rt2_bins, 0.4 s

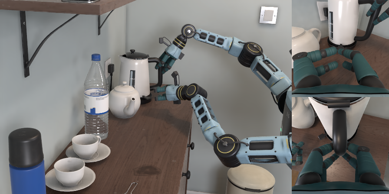R 653 -368 151, 53 17 -83, 27 -96 -2, 0, tips 19 -5 128, 19 5 129, -19 12 130, -19 -9 130. L 634 -210 90, 76 -60 -23, -62 -79 0, 0, tips 2 1 131, 19 -15 108, -19 -13 106, -19 13 107. Camera 421 1395 626, 16 -93 -33, -98 -18 3

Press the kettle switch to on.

0 128 128 128 128 128 128 255 128 130 128 128 126 129 128 128 128 128 128 128 157 103 115 128 128 128 255 128 127 129 128 128 128 128 128 127 128 128 128
